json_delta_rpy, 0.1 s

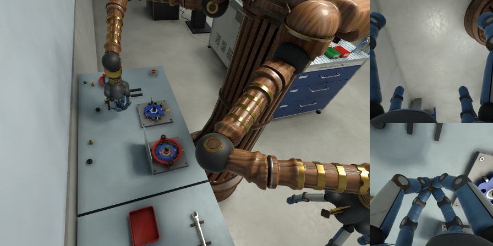R 615 -215 938, 1 -1 -100, -72 69 -1, 9, tips 0 -14 178, 15 -1 178, 0 14 179, -14 0 179. L 211 687 1110, 0 0 -100, 50 -87 0, 195, tips 0 110 179, 110 0 179, 0 -110 179, -110 0 179. Base. Camera 745 600 1763, -37 -53 -77, -87 48 9

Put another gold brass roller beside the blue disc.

{"right": {"position": {"x": -25.6, "y": 8.1, "z": -1.3}, "rotation": {"roll": 0.0, "pitch": -0.1, "yaw": 0.2}, "grip": 0.00}}
